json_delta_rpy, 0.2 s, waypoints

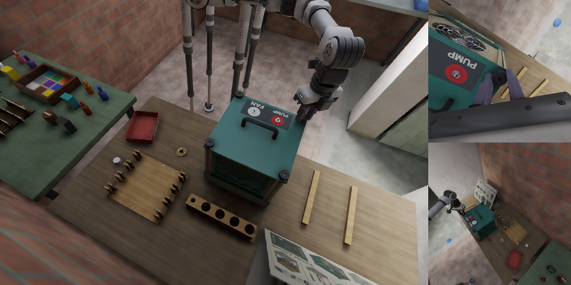R 548 533 250, 0 0 -100, -69 72 0, 26. Base. Camera 1061 455 748, -50 -22 -84, -44 90 3

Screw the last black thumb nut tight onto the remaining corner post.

{"arm": {"position": {"x": -0.2, "y": 0.0, "z": 1.1}, "rotation": {"roll": 0.0, "pitch": 0.0, "yaw": -7.5}, "grip": 0.34}}
